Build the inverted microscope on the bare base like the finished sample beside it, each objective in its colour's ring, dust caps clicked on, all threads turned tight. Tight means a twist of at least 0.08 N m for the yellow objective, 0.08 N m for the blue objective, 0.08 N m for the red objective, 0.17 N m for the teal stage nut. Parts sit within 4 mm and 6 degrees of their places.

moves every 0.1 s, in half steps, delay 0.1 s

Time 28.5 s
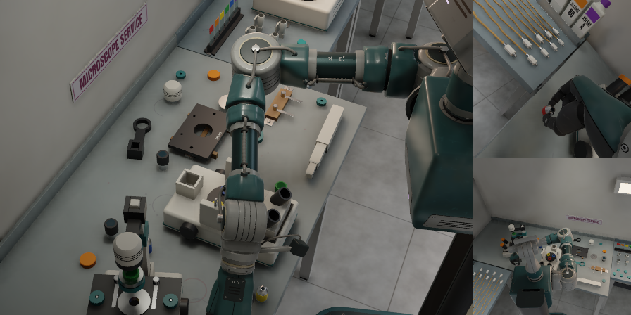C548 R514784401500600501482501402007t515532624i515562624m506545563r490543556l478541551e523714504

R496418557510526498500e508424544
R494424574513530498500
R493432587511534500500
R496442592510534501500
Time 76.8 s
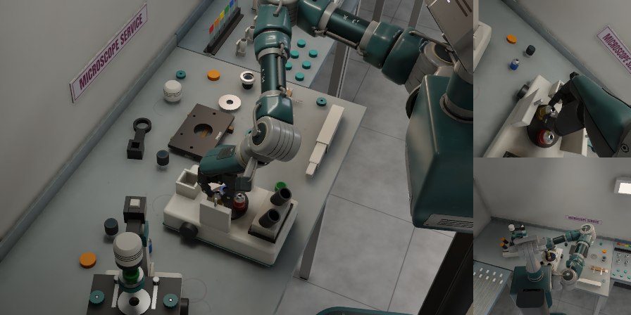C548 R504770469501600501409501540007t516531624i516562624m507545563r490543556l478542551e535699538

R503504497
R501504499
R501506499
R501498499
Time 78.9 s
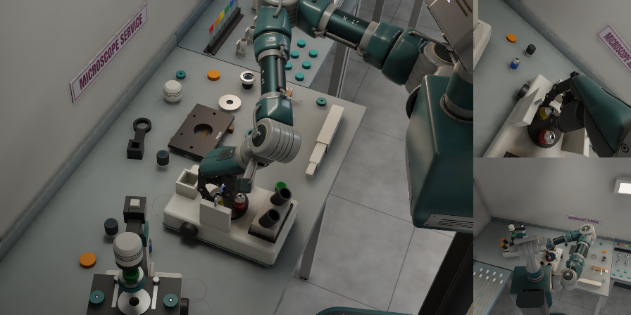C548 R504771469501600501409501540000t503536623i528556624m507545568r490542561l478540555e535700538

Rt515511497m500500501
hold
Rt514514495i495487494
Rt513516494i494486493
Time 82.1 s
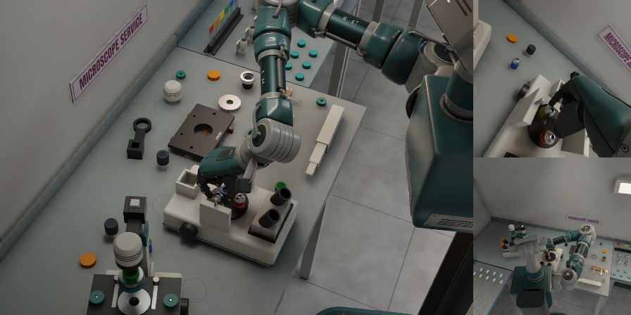C548 R504771469501600501408501540012t517528623i515565625m507545569r490542562l478540556e535700538

Rt486504500i513496500
Rt487507500i512493500
Rt495509500i505492499
Rt505512499i497488497
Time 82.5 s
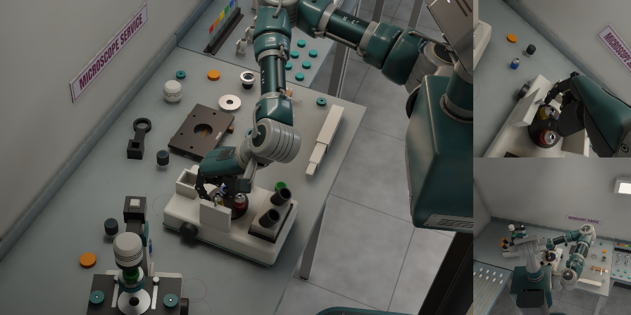C548 R504771469501600501409501540008t503530623i529563625m507545569r490542562l478540556e535700538

Rt512516497i492484495
Rt515511498i493488496
hold
Rt514512497
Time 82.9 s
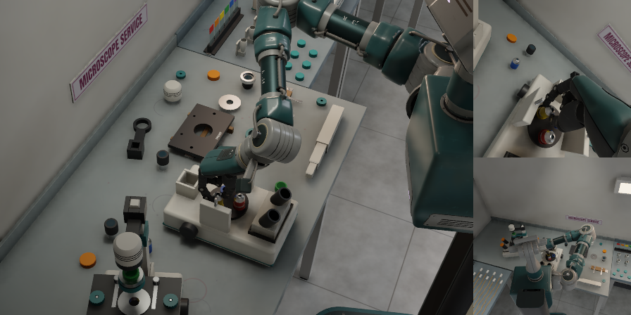C548 R504771469501600501409501540000t504536624i526556624m507545569r490542562l478540556e535700538

Rt513514496i495488494
Rt513515494
Rt513516494i495486493
Rt513517493i496485493
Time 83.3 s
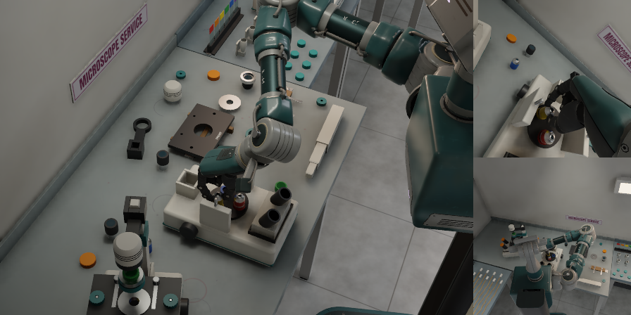C548 R504771469501600501409501540004t508533624i523559625m507545569r490542562l478540556e535700538

hold
Rt510519493i499483494
Rt503500499i497501500
Rt502498499i498503500
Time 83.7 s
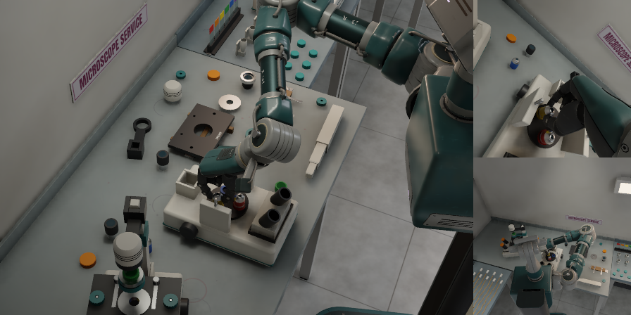C548 R504771470501600501409501540007t515531624i517561625m507545569r490542562l478540556e535700538

Rt501496500i499505500
Rt499497500i501503500
R501500499t493499500i506501500
Rt487503500i511497500
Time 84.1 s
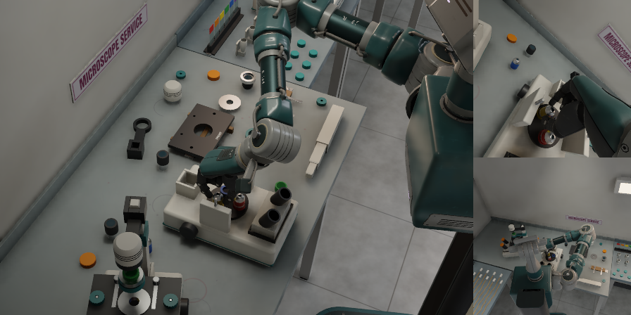C548 R504771469501600501408501540013t516527624i515566625m507545569r490542562l478540556e535700538

Rt486506500i513494500
Rt491508500i508493500
Rt501510499i500490498
Rt510514498i494486496
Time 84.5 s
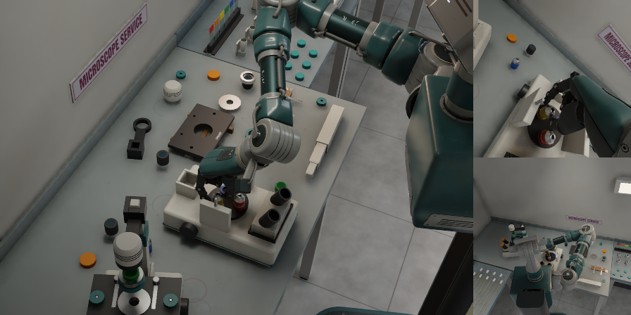C548 R504771469501600501409501540006t501532624i529561625m507545569r490542562l478540556e535700538

Rt513516497i492484494
Rt514511498i494489495
Rt515511497
Rt515512496
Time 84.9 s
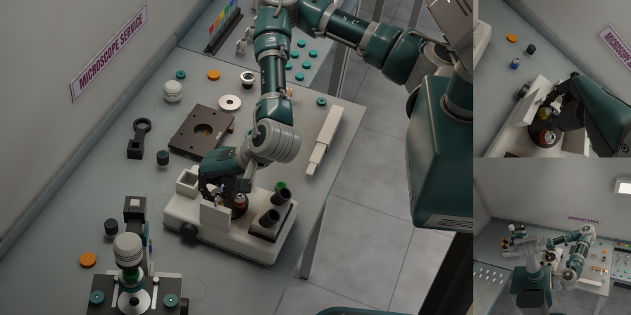C548 R504771469501600501409501540000t504535624i526557625m507545569r490542562l478540556e535700538

Rt514514495i495487494
Rt513515494
Rt513517494i495486493
Rt512518493i496485493
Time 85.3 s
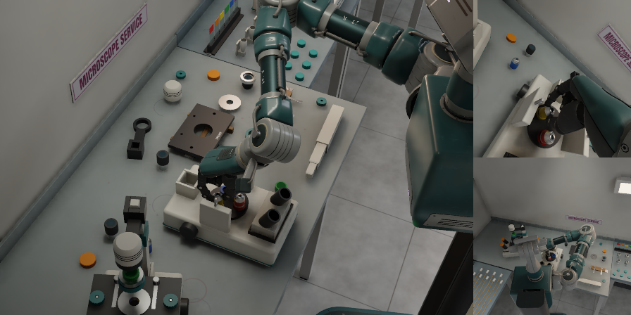C548 R504771469501600501409501540005t508532624i523559625m507545569r490542562l478540556e535700538

hold
Rt510519493
Rt504499499i498502500
Rt503496499i498505500
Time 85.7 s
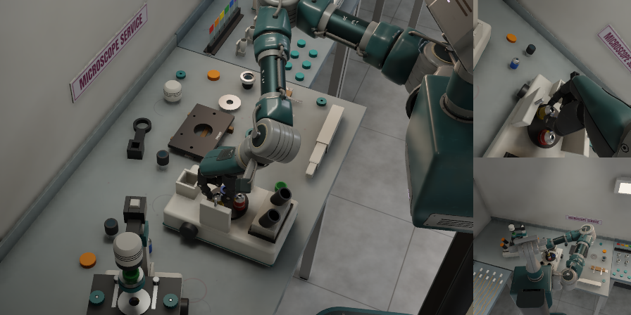C548 R504771469501600501409501540007t514531624i517561625m507545569r490542562l478540556e535700538

Rt501496500i498505500
Rt495498500i503503500
Rt489501500i509499500
Rt486505500i513495500
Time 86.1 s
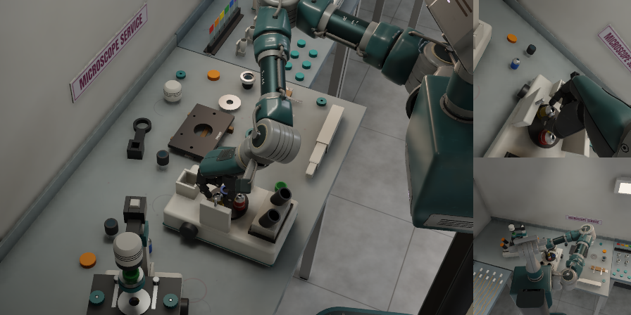C548 R504771469501600501408501540014t515527623i516567625m507545569r490542562l478540556e534700538

Rt488507500i511493500
Rt497509500i504491499
Rt507513499i496487497
Rt513516497i492484494
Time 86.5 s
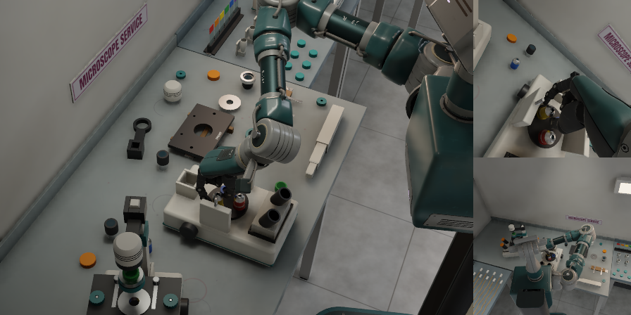C548 R504771469501600501409501540003t501534624i530559625m507545569r490542562l478540556e535700538

Rt515511498i494489496
hold
Rt515511497i495489495
Rt514513496i494488494
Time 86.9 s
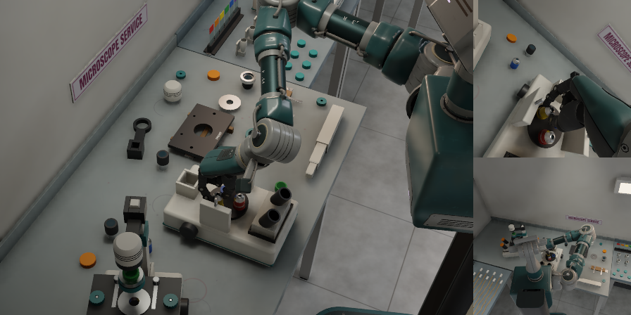C548 R504771469501600501409501540001t505535624i526557625m507545569r490542562l478540556e535700538

Rt514515494i494487493
Ri495486493
Rt512518493
Rt511519493i498484494
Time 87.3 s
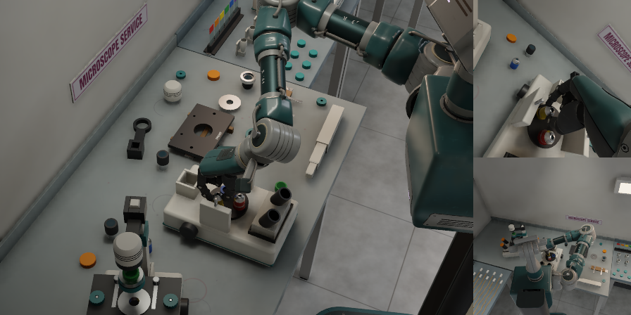C548 R504771469501600501409501540006t510532624i521560624m507545569r490542562l478540556e535700538

hold
Rt504500499i496502500
Rt503497499i497504500
Rt503496500i498505500
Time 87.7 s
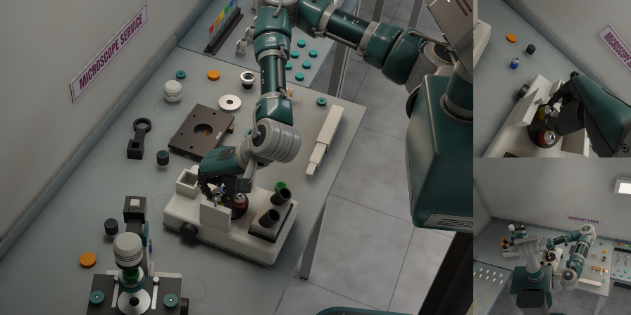C548 R504771469501600501409501540008t514530624i517562625m507545569r490542562l478540556e535700538

Rt499497500i502503500
Rt492499500i508501500
Rt486504500i512497500
Rt486507500i512494500
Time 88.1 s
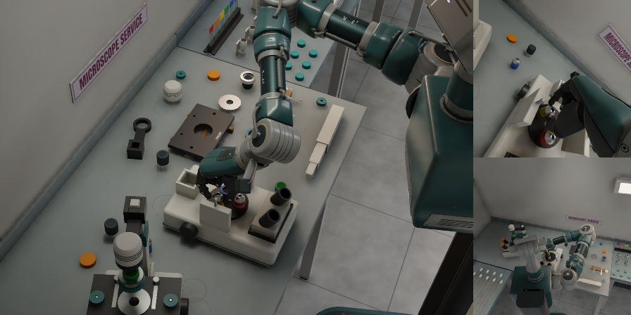C548 R504771469501600501408501540014t514527624i519566625m507545569r490542562l478540556e535700538

Rt493508499i506492499
Rt503511499i498489498
Rt511515497i493485495
Rt513516497i493485494
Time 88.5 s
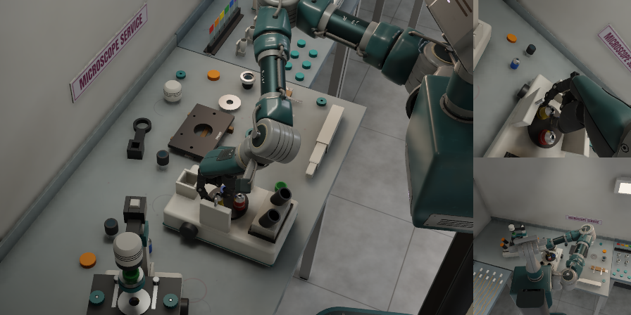C548 R504771469501600501409501540001t502535623i529557624m507545569r490542562l478540556e535700538

Rt515511498i495489496
Ri495489495
Rt515512496i494488494
Rt514514495i494487494
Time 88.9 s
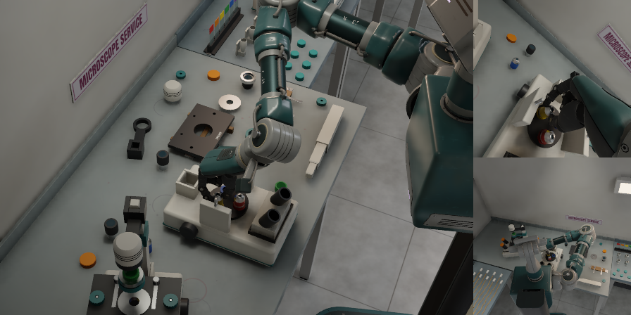C548 R504771469501600501409501540001t505535624i527557624m507545569r490542562l478540556e535700538

Rt514515494i494486493
Rt513517493
Ri496485493
Rt510519493i498484494
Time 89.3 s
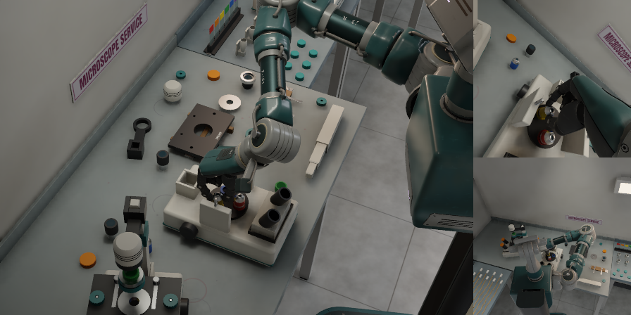C548 R504771469501600501409501540006t511531624i520560625m507545569r490542562l478540556e535700538

Rt509520493
Rt502499499i499503500
Rt501496500i499505500
Rt500496500i500505500
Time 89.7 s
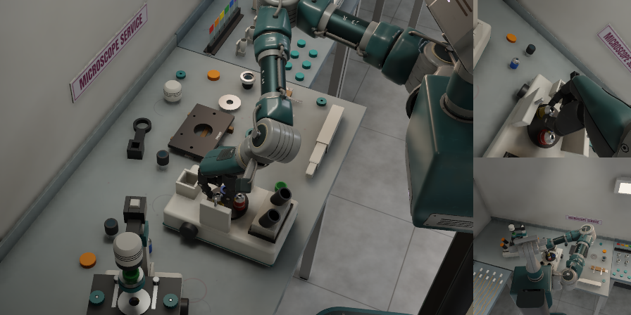C548 R504771469501600501409501540008t516530624i515562625m507545569r490542562l478540556e535700538

Rt495498500i505502500
Rt488501500i511498500
Rt485506500i513494500
Rt490507500i509493500
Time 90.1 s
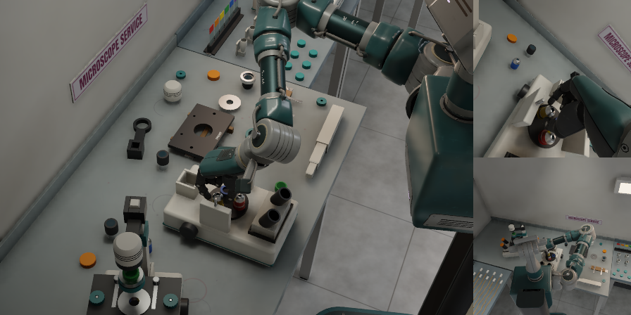C548 R504771469501600501408501540013t511527624i521566625m507545569r490542562l478540556e534700538

Rt499510499i501491498
Rt509514498i495487496
Rt513516496i493484494
Rt514511498i494489496
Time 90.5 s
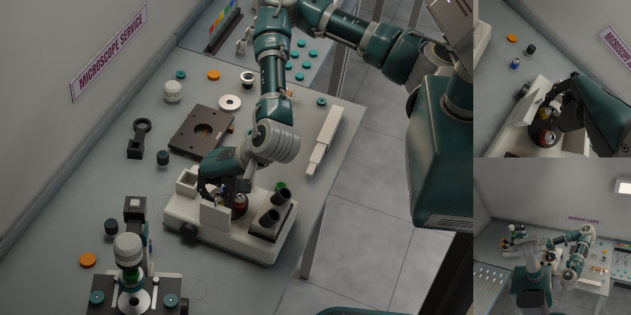C548 R504771469501600501409501540000t503536623i528556624m507545569r490542562l478540556e535700538

Rt514511498
Rt514512497i494488495
Rt514514495i495488494
Rt514515494i495487493
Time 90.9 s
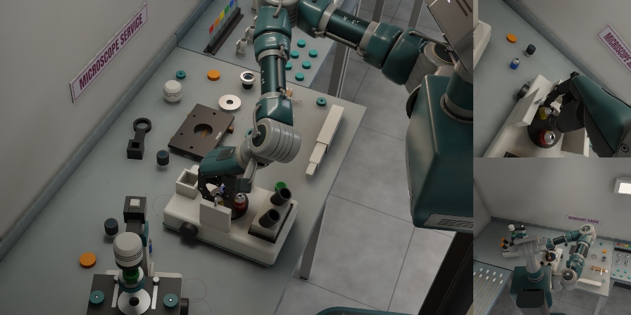C548 R504771469501600501409501540002t506534624i525557625m507545569r490542562l478540556e535700538

Rt513517493i495486493
R503500497t512518493
Rt511519493i498484494
hold
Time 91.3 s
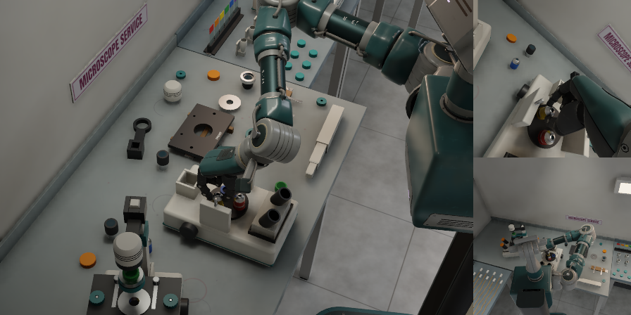C548 R504771469501600501409501540007t512531624i519561624m507545569r490542562l478540556e535700538

Rt504500499i498502500
Rt502496499i498504500
Rt501496500i498505500
Rt497497500i503503500
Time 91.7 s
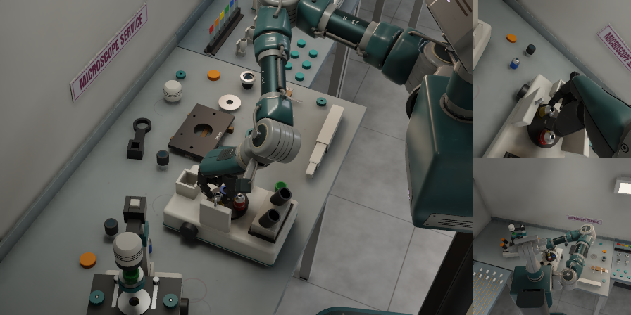C548 R504771469501600501408501540010t516529623i516564625m507545569r490542562l478540556e535700538

Rt491500500i509500500
Rt486504500i513496500
Rt487507500i512493500
Rt495509500i505492499
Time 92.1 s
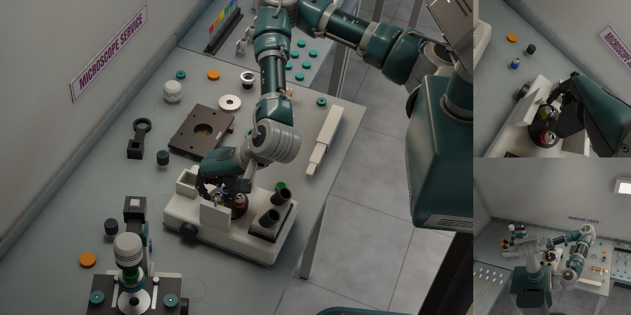C548 R504771469501600501409501540012t507528623i524565625m507545569r490542562l478540556e535700538

Rt505512499i497488497
Rt512516497i492484495
Rt515511498i493488496
hold
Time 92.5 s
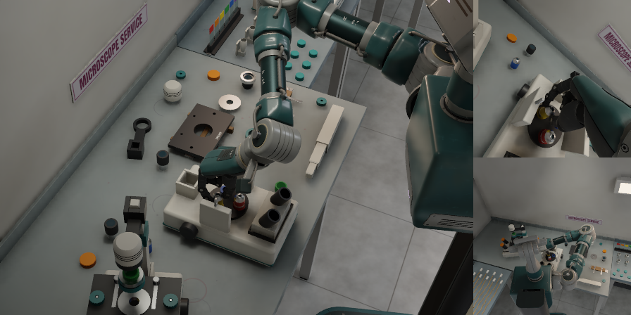C548 R504771469501600501409501540000t503536624i528556624m507545569r490542562l478540556e535700538

Rt514511497
Rt513513496i494488494
Rt513515494i494487493
Rt513516494
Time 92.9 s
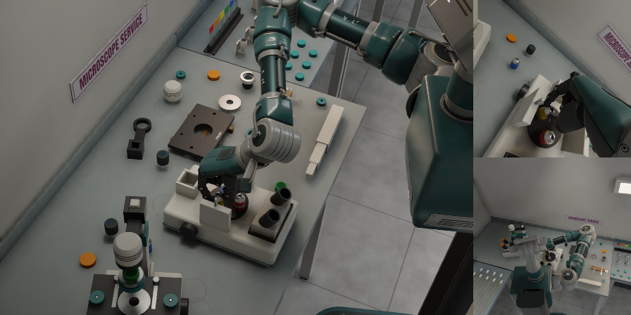C548 R504771469501600501409501540003t507533624i524558625m507545569r490542562l478540556e535700538

Rt512518493i497485493
hold
Rt509519493i499483494
Rt503500499i498501500
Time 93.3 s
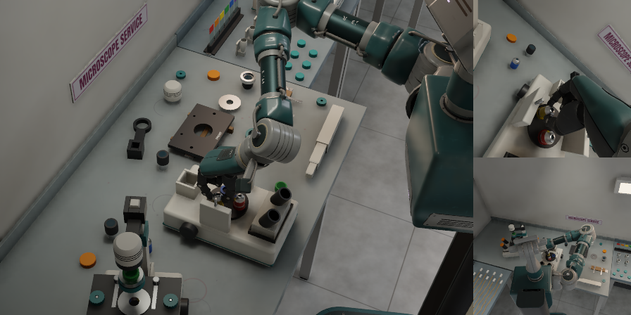C548 R504771469501600501409501540007t514531624i517562625m507545569r490542562l478540556e535700538

Rt502498499i499503500
Rt501496499i499505500
Rt499497500i501503500
R501500499t492498500i506501500
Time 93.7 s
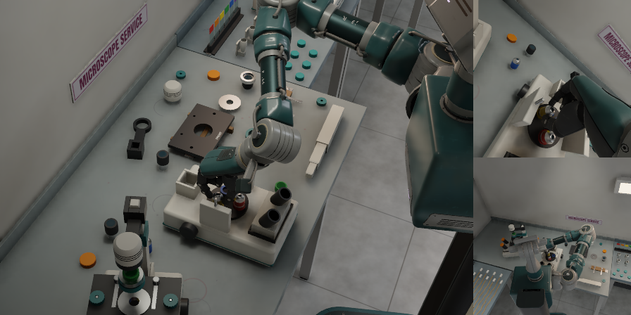C548 R504771469501600501408501540011t517529623i515565625m507545569r490542562l478540556e535700538

Rt487502500i512497500
Rt486506500i513494500
Rt492508500i508493499
Rt501511499i500490498
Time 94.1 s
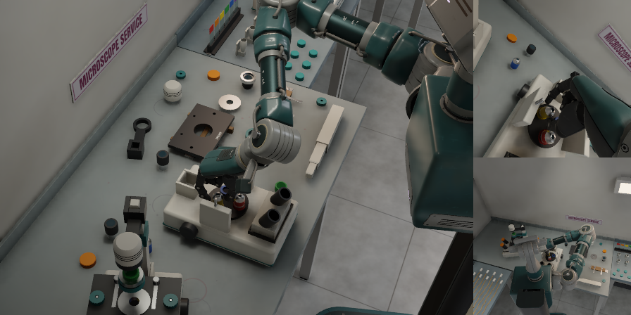C548 R504771469501600501409501540010t504529623i527564625m507545569r490542562l478540556e535700538

Rt509515498i493485496
Rt513516496i492484494
Rt514511498i494489496
hold
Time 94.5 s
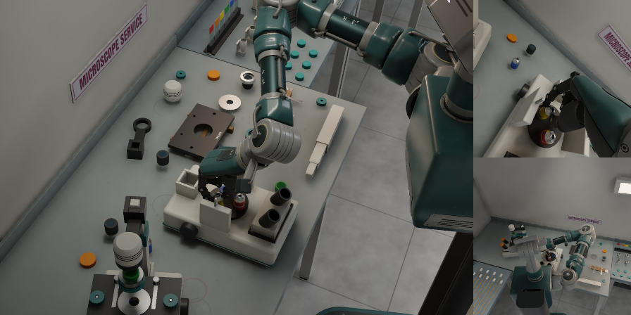C548 R504771469501600501409501540000t503536623i527556624m507545569r490542562l478540556e535700538

Rt515512497i495488495
Rt514514495i495487494
Rt514515494i495487493
Rt513517493i494486493
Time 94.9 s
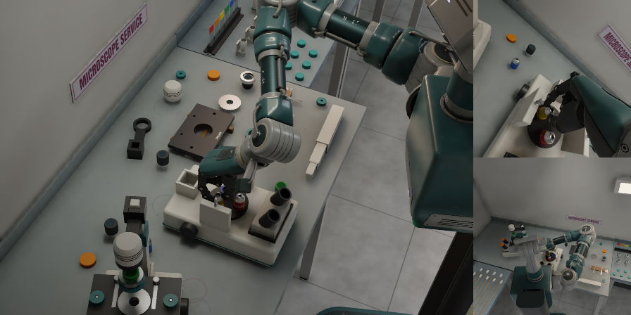C548 R504771469501600501409501540003t507533624i525558625m507545569r490542562l478540556e535700538

Rt512518493
Rt511519493
Ri501483494
Rt503499499i499502500
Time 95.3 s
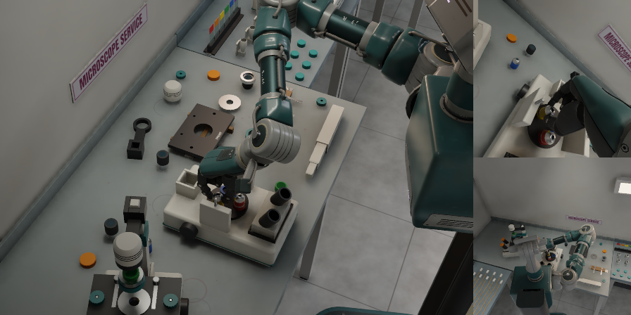C548 R504771469501600501409501540007t514531624i516562624m507545569r490542562l478540556e535700538

Rt502496499i499505500
Rt500496500
Rt495497500i504502500
Rt489501500i510499500
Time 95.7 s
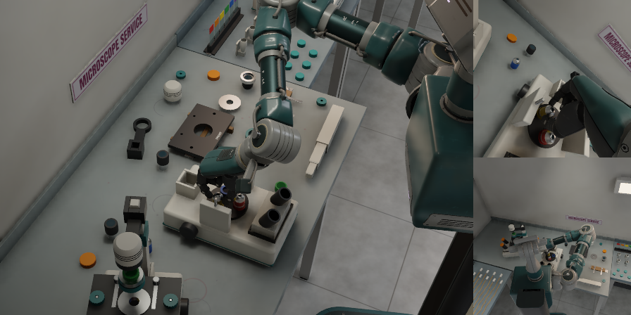C548 R504771469501600501408501540012t517528623i515566625m507545569r490542562l478540556e535700538

Rt486505500i513495500
Rt488507500i511494500
Rt497509500i503492499
Rt506513499i495487497
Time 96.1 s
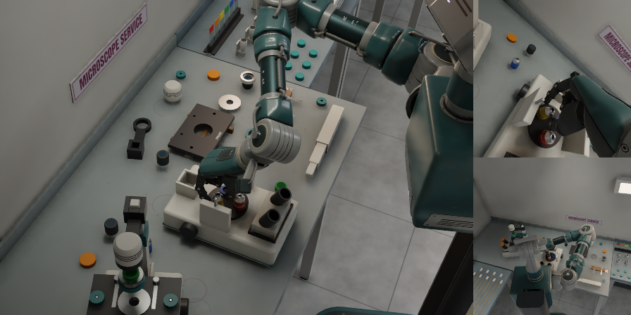C548 R504771469501600501409501540008t502531624i529562625m507545569r490542562l478540556e535700538

Rt513516497i492483494
Rt515511498i494488496
hold
Rt514511497i494488495
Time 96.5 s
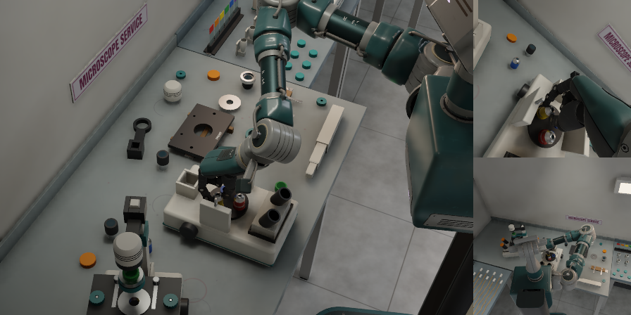C548 R504771469501600501409501540000t504536624i527556624m507545569r490542562l478540556e535700538

Rt514513496i494487494
Rt514515494i494487493
Ri495486493
Rt513518493i496485493
